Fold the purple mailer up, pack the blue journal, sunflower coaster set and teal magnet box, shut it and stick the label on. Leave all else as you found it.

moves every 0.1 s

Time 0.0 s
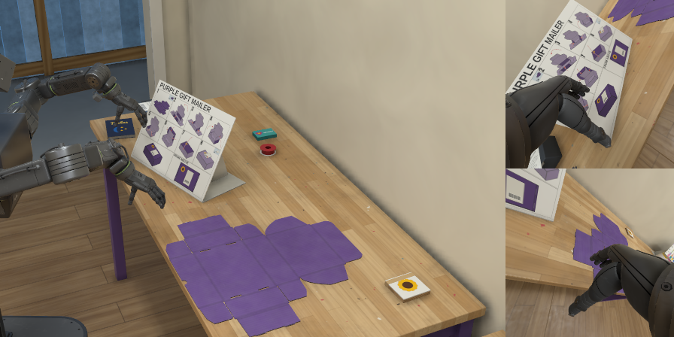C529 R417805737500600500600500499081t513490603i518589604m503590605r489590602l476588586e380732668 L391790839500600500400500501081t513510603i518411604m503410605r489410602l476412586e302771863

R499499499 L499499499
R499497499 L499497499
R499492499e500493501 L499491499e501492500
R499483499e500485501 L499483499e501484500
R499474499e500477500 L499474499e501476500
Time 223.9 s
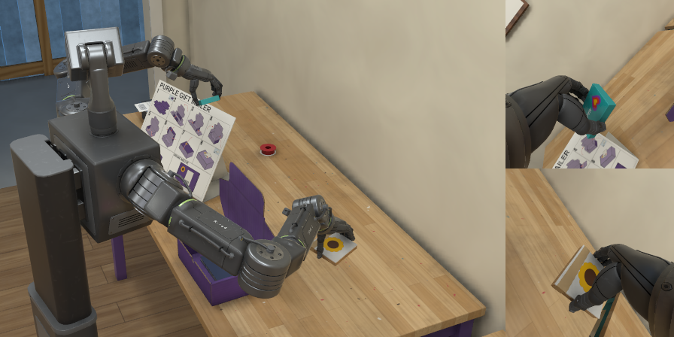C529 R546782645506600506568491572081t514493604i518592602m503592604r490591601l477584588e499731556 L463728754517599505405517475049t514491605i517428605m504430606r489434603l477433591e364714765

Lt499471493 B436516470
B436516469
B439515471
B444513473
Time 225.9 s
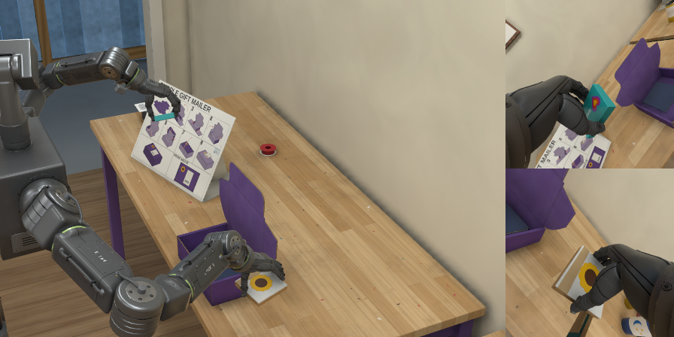C529 R502782610507600505578491562081t511493604i518591602m504592604r490592601l477584588e443732528 L436728730517599502402517489049t512491605i517429605m504430606r490434603l477433591e340714754

R499505500e501507501 L499505500e501506500
R499514500e501515501 L499514500e501515500
R499524500e501524501 L499523500e501524500
R499529500e501530501 L499530500e501529500
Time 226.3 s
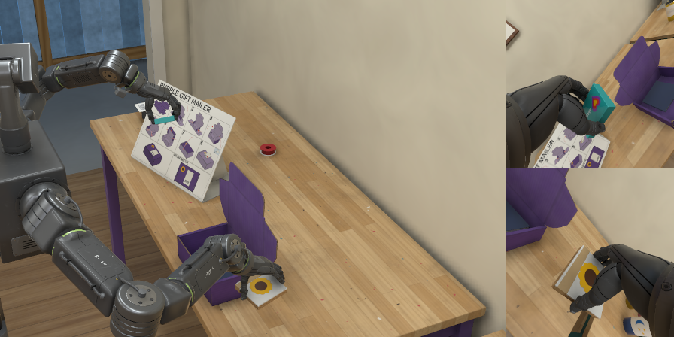C529 R502785610507600505578491562081t512493604i518591602m503592604r490592601l477584588e443735528 L436731730517599502402517489049t512491605i517429605m504430606r490434603l477433591e340717754

R499531500e500532501 L499532499e501531500
R499528499e500530501 L499528499e501529500
R499520499e500524500 L499520499e502523500
Re501513500
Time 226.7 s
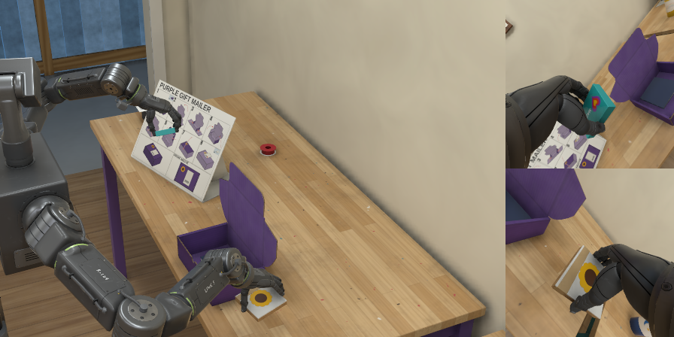C529 R502794609507600505578491562081t512493604i518591602m503592604r490592601l477584588e443744528 L436740729517599502402517489049t512491605i517429605m504430606r490434603l477433591e340726754

hold
hold
hold
hold
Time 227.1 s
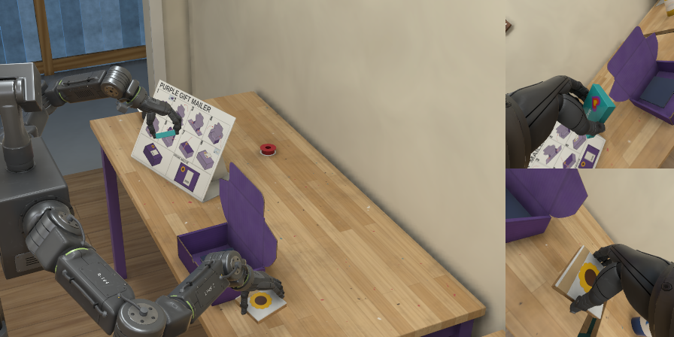C529 R502795609507600505578491562081t512493604i518591602m503592604r490592601l477584588e443745528 L436741729517599502402517489049t512491605i517429605m504430606r490434603l477433591e340727754

R483491520503495500500
R467482541506490499500
R455477558508487499500t500519501i500481504m500491501
R452478565507487500500
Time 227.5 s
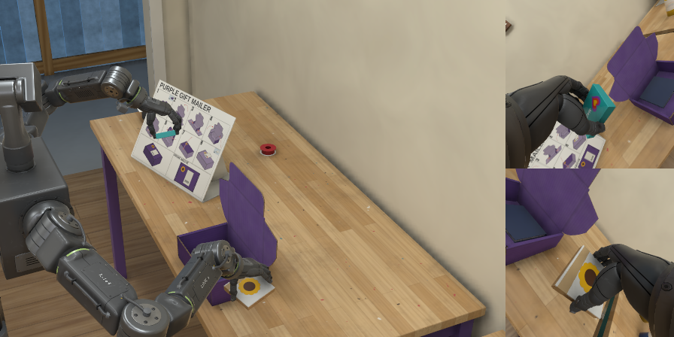C529 R493791621507599511572487568081t513493604i518591602m503592604r490591601l477584588e445746529 L436742729517599502402517489049t512491605i517429605m504430606r490434603l477433591e340727754

R455483567506490500500
R459487568504492500500
R466492568 Lt501470493m499515495r500504499
R470496570
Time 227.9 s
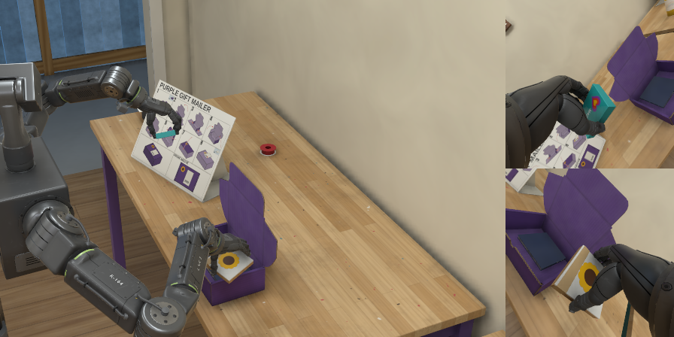C529 R482787639506599515567485573081t513493604i518591602m503591604r490591601l477584588e451755541 L436742730517599502402517489049t513491605i517429605m504430606r490434603l477433591e340727754

R475503574497501500500t497519501i500480504r500493502e529530577
R478509578492505501500e532516590
R481517580488509501500e533497600
R483523578485512500500i500482504r500492502e529480604
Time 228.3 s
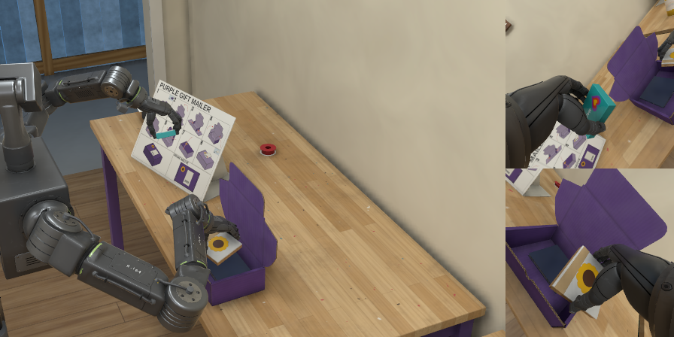C529 R474791665504600507571492570081t513493604i518590603m503591604r490590602l477584588e460761566 L436742730517599502402517489049t513491605i517429605m503430605r489434602l477433591e340727754

R487529567486514500500e520472596
R493532552488517499500e512468583
R502536534492521499500e504476564
R509539519496523499500e499485549
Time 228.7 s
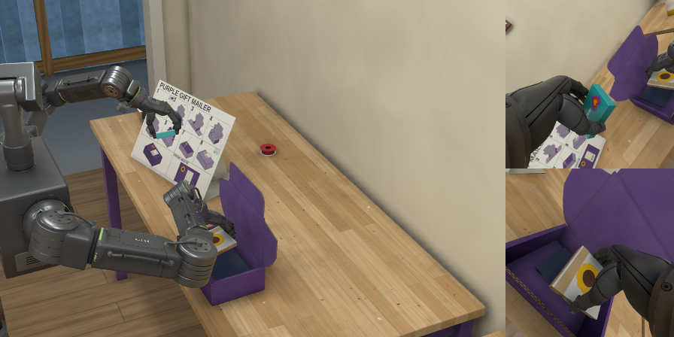C529 R471800680504600494580500560081t513492604i518590603m503590604r490590602l477584588e465753593 L436742730517599502402517489049t513491605i517429605m503430605r489434602l477433591e340727754

R511543509498519499500e497491533 L499499498
R508545503500513499500e496496525 Lt499470494m501515496r501504500
R505545500e497496517
R502542498e496501515
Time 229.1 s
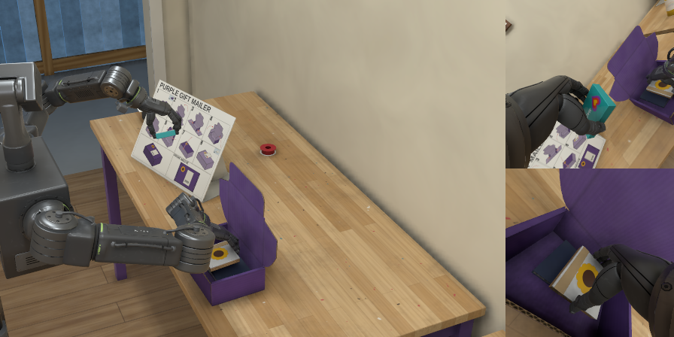C529 R474815683504600492589500545081t513492604i518590603m503590604r490590602l477584588e463751602 L436742730517599502402517489049t513491605i517429605m503430605r489434602l477433591e340727754

R502534498e496504512
R502526498t497515502i500486503m500495501r500494502e496506508
R502516499t499505501i500495501m500498500r500498501l500501500
Rt500499500i500501500m500501500r500501500 Lt498470493i501511500
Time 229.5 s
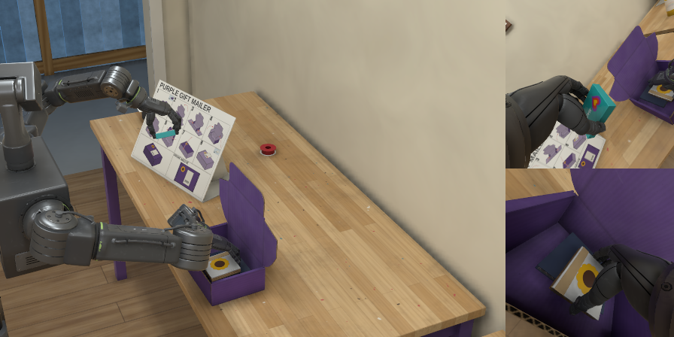C529 R474823683504600492590500544081t512491603i518590603m503590604r490590602l477585588e462752605 L436742730517599502402517489049t513491605i517429605m503430605r489434602l477433591e340727754

Rt501500500i500502499m500502499r500502499
R500503498500500500500t501500500i500503499m500503499r500502499l500502499
Rt501500500i500502498m500503498r500503498l500502499
Rt500496499i500506496m500506496r500505497l500505496
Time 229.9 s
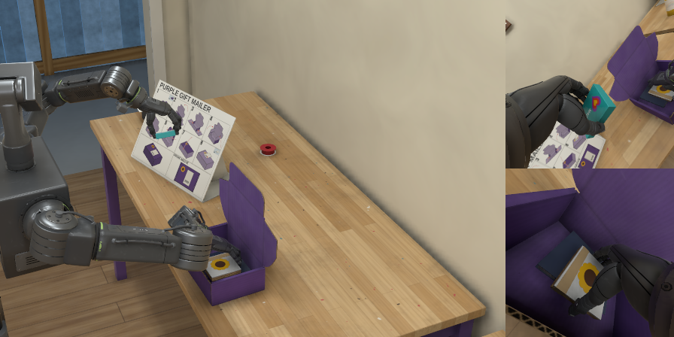C529 R475824683504600492590500544081t513489603i518593601m503594603r489593601l477587586e462752605 L436742730517599502402517489049t512491605i518429606m503430605r489434603l477433591e340727754

Rt500490495i500508495r500505497l500506495
Rt500492496i500506497m500503499
Rt500496497i500502499r500502499l500505496
Ri500498501
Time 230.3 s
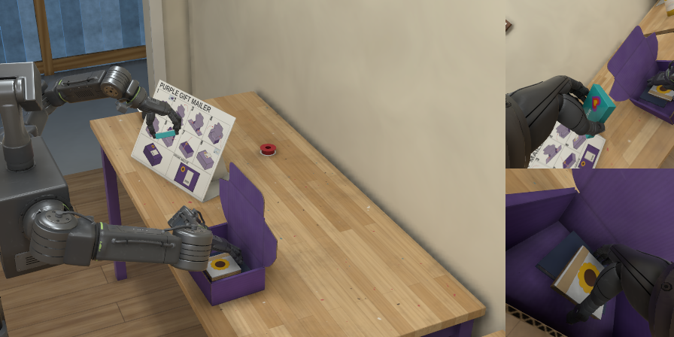C529 R475824683504600492590500544081t513481599i518600597m503598601r489597598l478590584e462753605 L436742730517599502402517489049t512491605i518429606m503430605r489434603l477433591e340727754

Rt500501500i500497502l499503498
Ri500497502m501499500
Rl499503498
Rl499503498
hold
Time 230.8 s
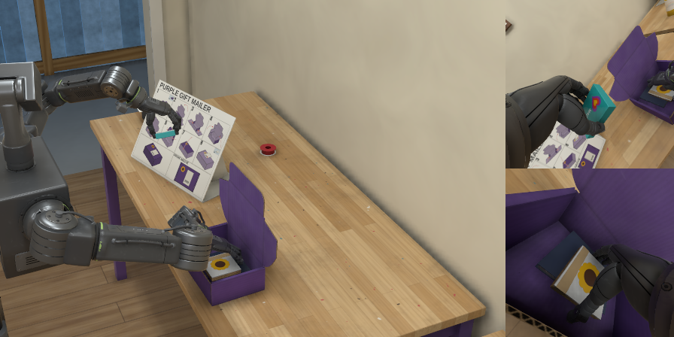C529 R475824683504600492590500544081t512482599i518597599m504597601r489598598l476595581e462753605 L436742730517599502402517489049t512491605i518429606m503430605r489434603l477433591e340727754

Rl500501499
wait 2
L500499498
L500498497
hold
Lt500470493i499511499
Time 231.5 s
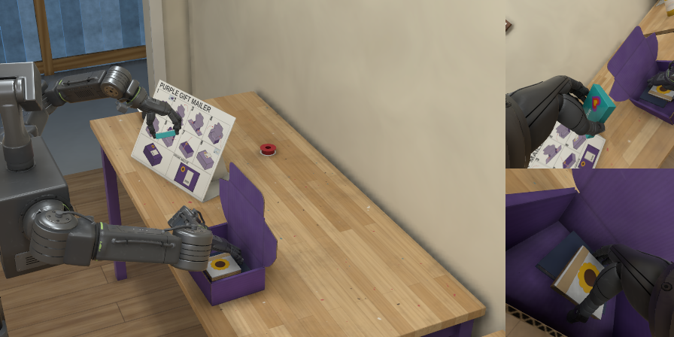C529 R475824683504600492590500544081t512482599i518597599m504597601r489598598l476595581e462753605 L436742730517599502402517489049t512491605i518429606m503430605r489434603l477433591e340727754

hold
hold
R500480499
R500460499e509467499
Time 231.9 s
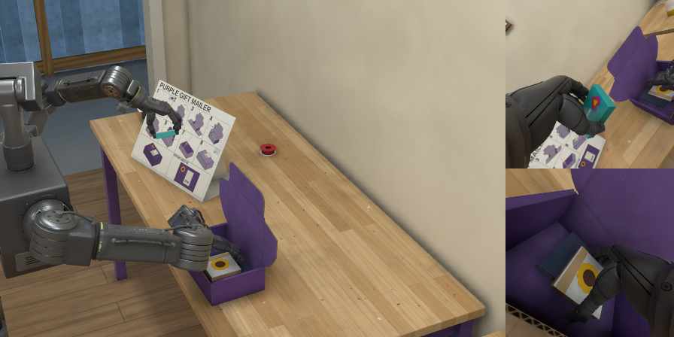C529 R474823683504600492590500544081t512482599i518597599m504597601r489598598l476595581e462752605 L436742730517599502402517489049t512491605i517429605m503430605r489434603l477433591e340727754

R500445499e511453499
R498442496502498500500e511452494
R494444485507489500500e513458467
R491447472514480499500
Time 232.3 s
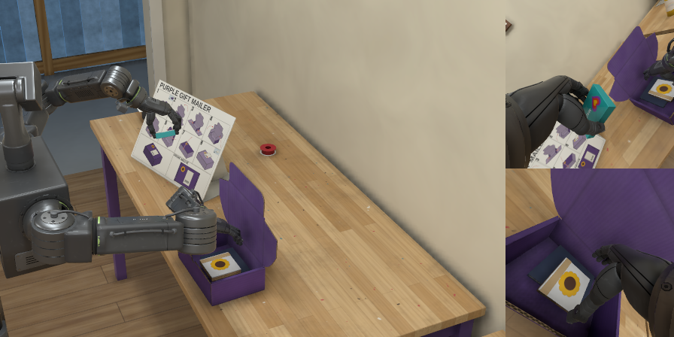C529 R474805682505600496587498549081t512482599i518597599m504597601r489598598l476595581e466739602 L436742730517599502402517489049t512491605i517429605m503430605r489434603l477433591e340727754

R490451458519476499500
R491456446523478500500t500503502i500499501m500498502r500497502l500497502 L500499497
R500462436523488503500t500505503i500497502m500496503r500495503l500496503 L500501497
R511468428522499505500t500507504i500494504m500493504r500493504l500494505e478496395 L500504496500501500500
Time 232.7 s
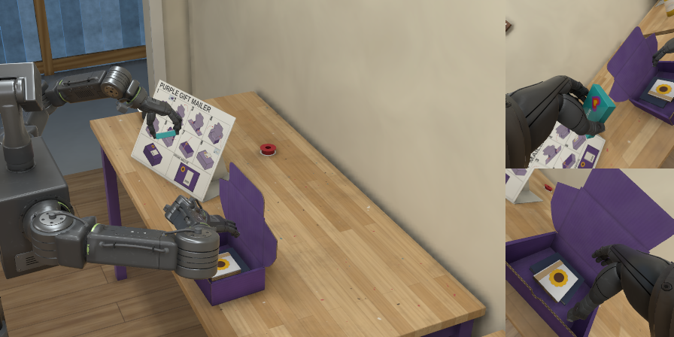C529 R473792667503598519576485563081t512485601i518595601m504594603r489594600l477592583e468733575 L436742729517599502402517489049t512491605i517429605m503430605r489434603l477433591e340727754

R524473425519508508500t500509504i500490505r500494503e469496401 L501507494
R533477428518513509500i500489504m500493502r500492501l500494504e464496413 L502510491499502500500
R536483441516514510500i500490502l500493504e468497437 L503513489498502499500
R535489457515514509500t500506501i500493501m500493500r500493500l500495503 L504516487498503499500
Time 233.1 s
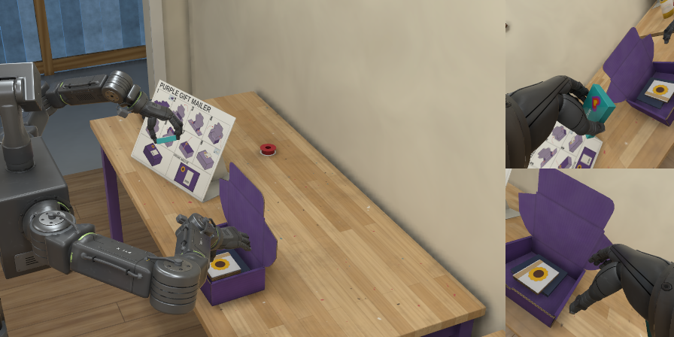C529 R483785647497593537584482551080t512492604i518582605m504587606r490585602l476584588e460732547 L437745727518598500402517491049t512491605i517429605m503430605r489434603l477433591e341728754

R534494473513513508500t500506501i500495500m500490500r500495500l500493503 L505519485498503499500
R533496483512512507500t500508500i500495500m500489500r500492500l500496502 L505522483497504499500
R534498488512511506500t500510500m500494500r500495500l500493503 L506524481497504499500
R534498491512511506500t500510500i500496500m500495500r500493500l500492502 L507526479497504499500
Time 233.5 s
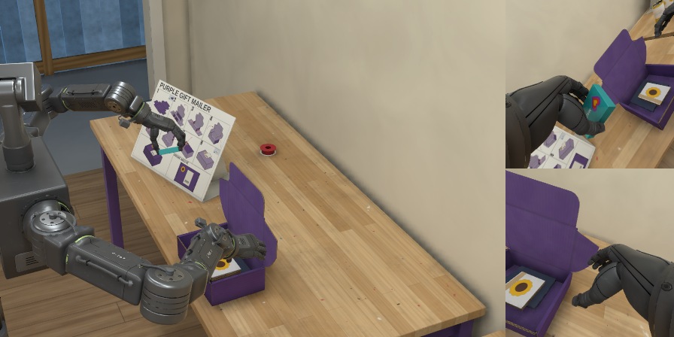C529 R494784642495587550591484537061t512503605i518577605m504576605r490578602l477578591e456733540 L439752722518598497402518494049t512491605i517429605m503430605r489434603l477433591e342730755

R533498492512511506500t500508500i500495500m500495500r500495500l500494502 L508528478497504499500
R532499492511511506500i500493500m500493500r500493500l500495500 L508529476497505499500
R531499493511510505500i500495500r500495500l500496500 L509530475497505498500
R530499494510509505500t500502500i500495500m500495500r500495500 L509531475497504499500
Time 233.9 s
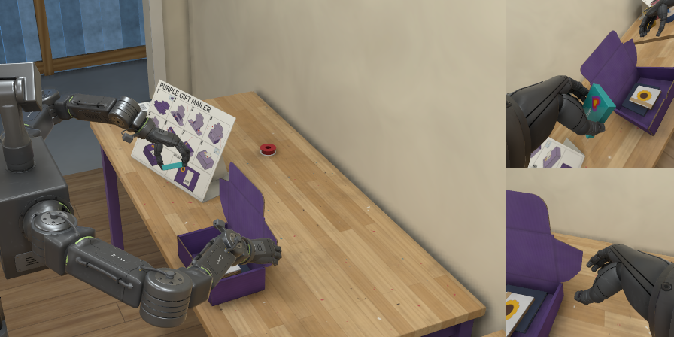C529 R504783641495580560596487525048t512509605i518570605m504570605r490571602l477570592e455735540 L443761715519598493402519499049t512491605i517429605m503430605r489434603l477433591e346734755

R528499495509509505500t500503500i500495500m500495500r500495500l500495500 L510532474497504499500
R525499495508508504500t500503500i500495500m500495500r500495500 L511532474498503499500
R522499496507507504500t500503500i500495500m500495500r500495500l500496500 L512532473498503499500
R518500497506506503500t500504500i500495500m500495500r500495500l500496500 L513532473
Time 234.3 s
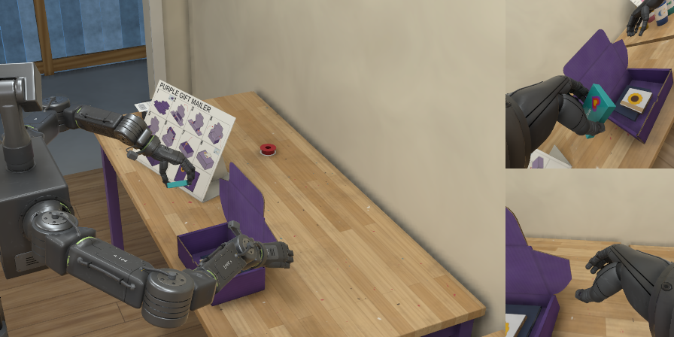C529 R512783640496574567598490517039t512512605i518564605m504564605r490565602l477565592e456736541 L447771707520598490402520502049t512491605i517429605m503430605r489434603l477433591e352739754

R514499498505505502500t500504500i500496500r500496500 L513531473499502499500
R509499498t500504500r500497500 L514531473
Ri500498500 L517530471504499501500e538520487
R502499499501501500500t501510498i500494499m500497499 L522530467509496504500e553518481
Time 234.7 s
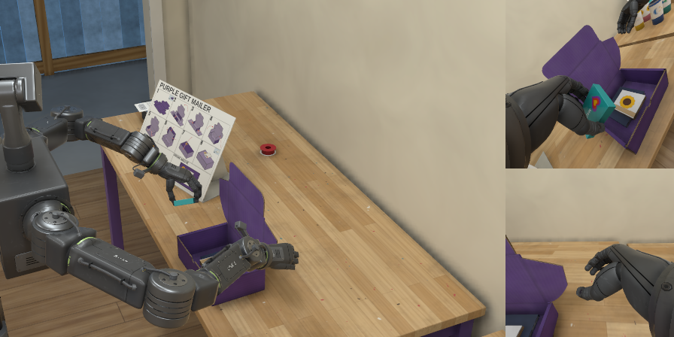C529 R515783640497572569599491513032t512516605i518560605m504561605r490561602l477563592e457737542 L452781699519598491402519502049t512491605i517429605m503430605r489434603l477433591e360745752

Rt500502500i500499500m499500500e502497502 L530531462517491509500e576514468
Ri500501500 L537531457524486512500e595502454
L540532454528482515500e609470438
L541533457530479515500e611438420
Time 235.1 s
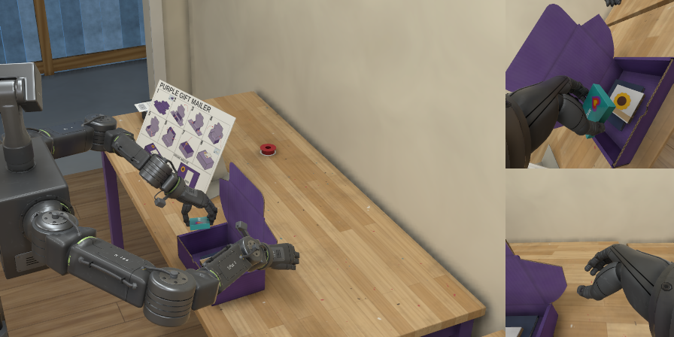C529 R516783640498572570599491512029t513518605i518560605m503561605r490561602l477563592e457736542 L463792686504599514400505492049t512491605i517429605m503430605r489434603l477433591e386747741

L538532469527477512500e595433413
L533533483523476508500e571449415
L527535497515475504500e547474428
L521538504508475501500e532493440
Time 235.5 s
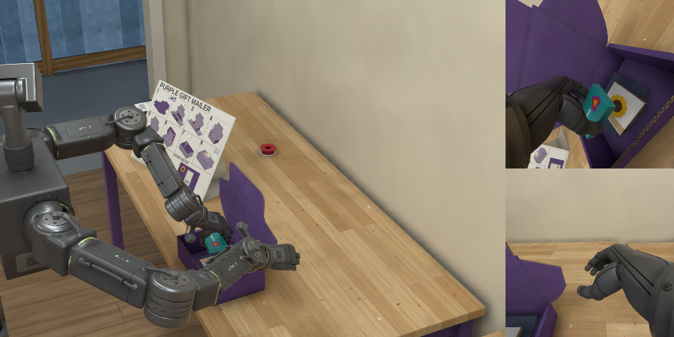C529 R516783639498572570599491512030t513518605i518560605m503561605r490561602l477563592e457736542 L473803681487593534405499468049t512491605i517429605m503430605r489434603l477433591e412731717

L514541506503481499500e520505456
L507540505e511514472
L502535502e506517482
L498528501t500477496i500508499m501511497r501504499
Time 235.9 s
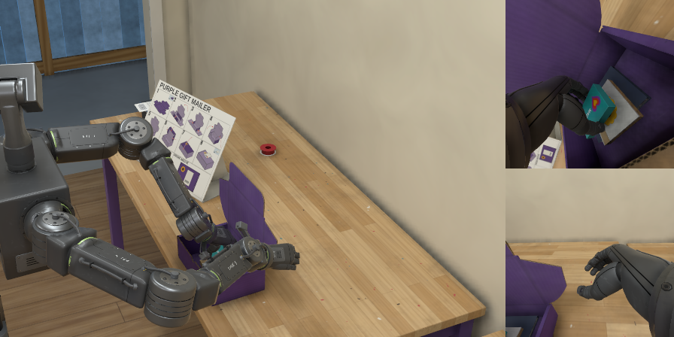C529 R516783639498572570599491512030t513518605i518560605m503561605r490561602l477563592e457736542 L475815682483593534410500456049t512491605i517429605m503430605r489434603l477433591e417734706

L497518500t500492500i500503500m500504500r500501500
L497509500500500500500t500501500i500499500m500499500r500499500l500499500
Lt500501500i500499500m500499500r500498500l500498500
Lt500501500i500498500m500498500r500497500l500497500
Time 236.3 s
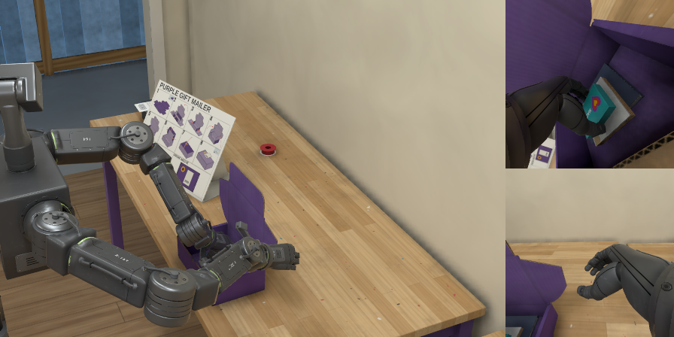C529 R516783639498572570599491512030t513518605i518560605m503561605r490561602l477563592e457736542 L475819682483593534410500456054t513493605i517427605m503428606r489433602l477431591e417736705

Lt500502500i500498500m500498500r500497500l500497500
Lt500506499i500494500m500494499r500493500l500494500
L499499501t500509499i500492500m500492499r500488500l500490498
Lt500507500i500494500m500495500
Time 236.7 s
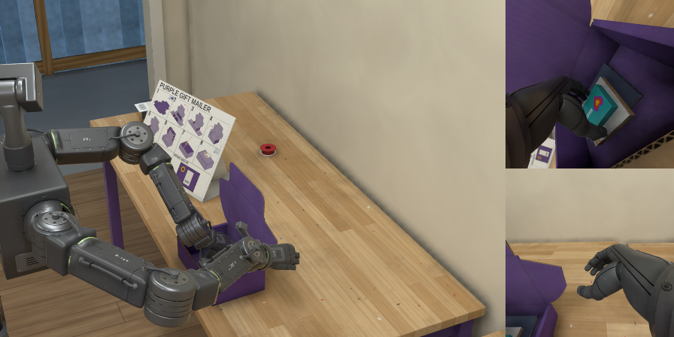C529 R516783639498572570599491512030t513518605i518560605m503561605r490561602l477563592e457736542 L475819682483593534410500456067t513500604i517420605m503421605r489423603l477423591e417736705

Lt500503500i500499500l501496499
Ll500499500
Ll500499500
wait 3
R498499501
R498499502 L498499502
